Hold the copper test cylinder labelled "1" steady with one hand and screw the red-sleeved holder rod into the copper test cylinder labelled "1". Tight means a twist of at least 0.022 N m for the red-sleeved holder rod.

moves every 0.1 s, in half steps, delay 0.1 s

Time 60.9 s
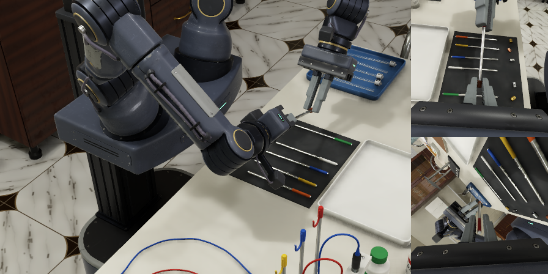C539 R531699504553534577448586497013e451626490 L545709524464577448417500557009e569652632

R497498501437460410500
R500498500437460410500
R499498502439460411500
R497498501439460411500
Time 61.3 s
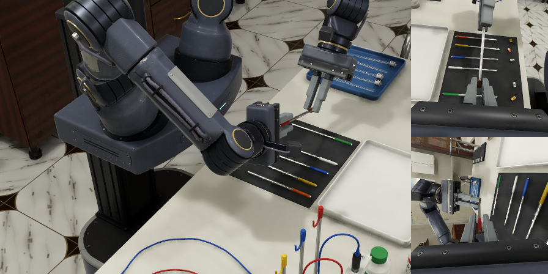C539 R531699504553534578516586451013e448628487 L545709524464577448417500556009e569652632

R497500501439462411500
R497500501439460411500
R499498502438460412500
R500498500438462412500
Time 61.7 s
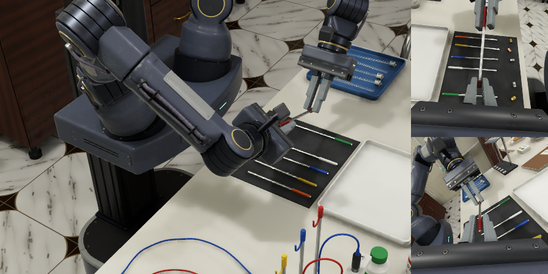C539 R531699504553534578567539437013e445629485 L545709524464577448417500556009e569652632

R499498502437460410500
R497500501439460411500
R499498502441460411500e490512486
R497498501452470429500
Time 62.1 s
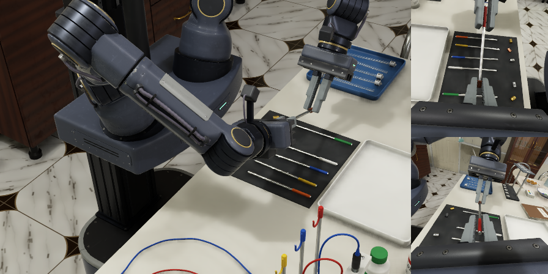C539 R531699504553534578582454465013e441633481 L545709524464577448417500556009e569652632

R499498502474484464500
hold
hold
hold
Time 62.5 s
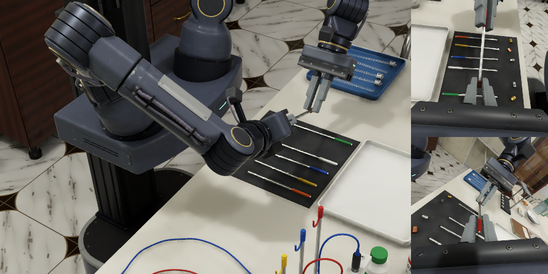C539 R531699504553535577575438477013e441633481 L545709524464577448417500557009e569652632

R497498501500500500487
hold
hold
hold
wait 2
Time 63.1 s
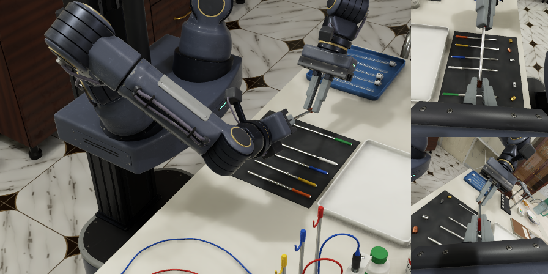C539 R531699504553535577575438477005e441633481 L545709524464577448417500556009e569652632

R499500502513508519500
R499500502538524552500
R499500502556536579500
R499498502560538587500
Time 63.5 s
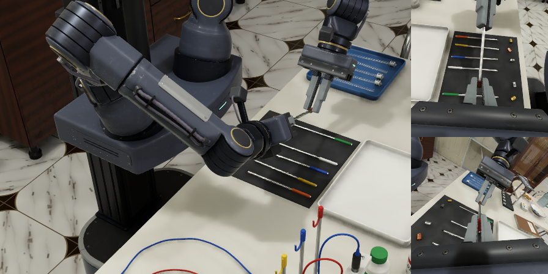C539 R531699503553534578583463459005e442632482 L545709524464578448417500556009e569652632

R499498502561540591500
R499498502561538589500
R497498503561540589500
R497498501561540589500
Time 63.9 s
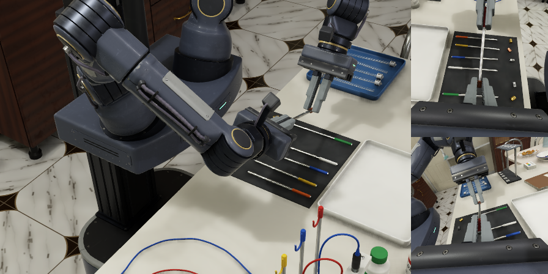C539 R531699503553534578567539437005e445629485 L545709524464577448418500557009e569652632

R499498502563540592500
R499500502561538589500
R499500502562538588500
R497500503561540589500
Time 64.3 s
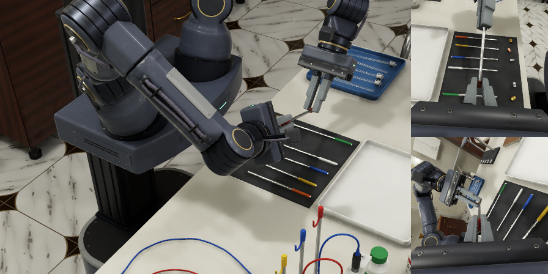C539 R531699503553534577506590456005e448628487 L545709524464577448418500557009e569652632

R497498501561538589500
R497498503563540590500
R499498502563540590500
R499498502561538589500
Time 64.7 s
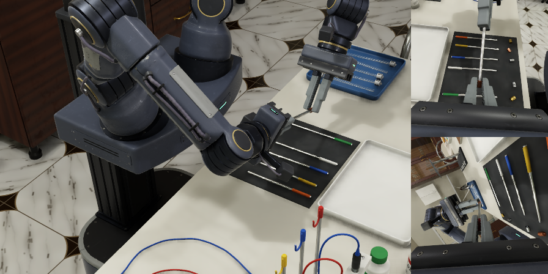C539 R531699504554534577442581504005e451626490 L545709524464577448418500557009e569652632

R499498502563538590500e523494514
R499498504562538588500
R499498504563540590500
R497498501563540590500
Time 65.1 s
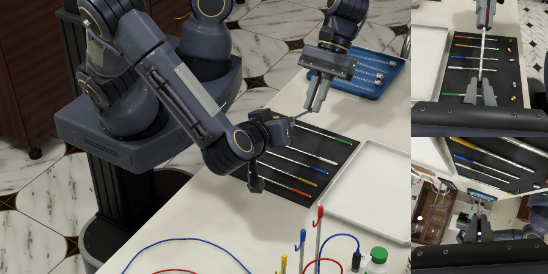C539 R531699503553534577416529545005e454625492 L545709524464577448417500556009e569652632

R497498501563540590500
R499498502561540589500
R499498502561540589500
R499498502563540590500
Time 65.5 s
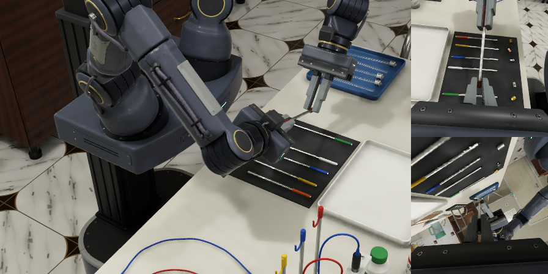C539 R531699504553535577445445563005e457624495 L545709524464577448417500556009e569652632

R497500501563540590500
R497500501563540590500
R497498501561540589500
R499498502561540589500
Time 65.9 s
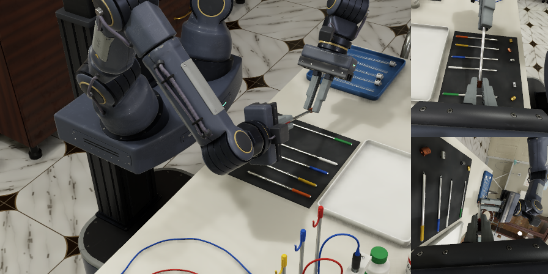C539 R531699504553534577511407534005e460623497 L545709524464577448417500556009e569652632

R499498502548530571500
R499500502526516536500
R497498501507504511500
hold
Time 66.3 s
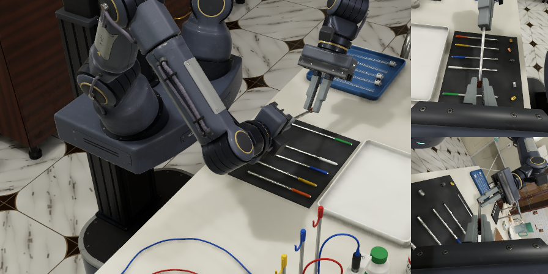C539 R531699504553534577551414503005e461623498 L545709524464578448417500556009e569652632

hold
R499500502500500500510
R500500500500500500508
hold
hold
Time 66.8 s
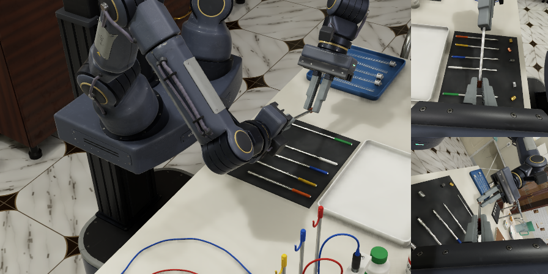C539 R531699504553535577551414503005e461623498 L545709524464577448417500556009e569652632

R497498501
hold
R497498501487490481500
R497500501462476448500
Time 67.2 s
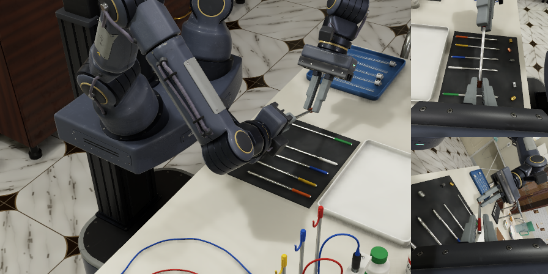C539 R531699504553535577550414504013e461623498 L545709524464577448418500557009e569652632

R499500502446466421500e494502494
R499498502441462411500
R499498502439460411500
R498498499438460412500
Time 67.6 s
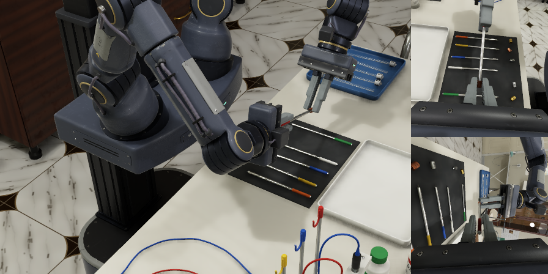C539 R531699504553534577493411544013e459624496 L545709524464577448417500557009e569652632

R497498501440462413500
R499498502441460411500
R499498502439460411500
R497500501439460411500
